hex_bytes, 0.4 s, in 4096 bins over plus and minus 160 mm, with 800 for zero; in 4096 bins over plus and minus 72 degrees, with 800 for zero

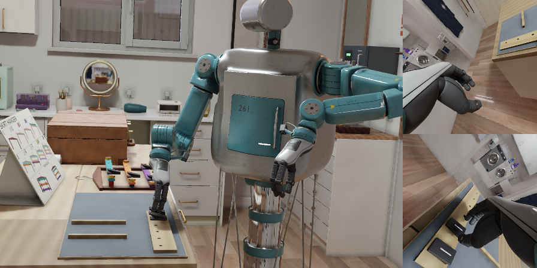R -110 470 1594, -19 98 -3, 15 0 -99, 35, tips 15 22 124, 24 72 125, 6 72 125. L 236 358 1414, 0 100 -1, 59 0 81, 34, tips 15 -22 124, 23 -72 125, 7 -72 125. Base. Camera 530, 1 15 99, 100 -5 0

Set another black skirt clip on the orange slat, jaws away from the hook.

8327FF8F0800800800A16800800800800800800800800800800800800800800800A4F800800800800800800800800800800800800
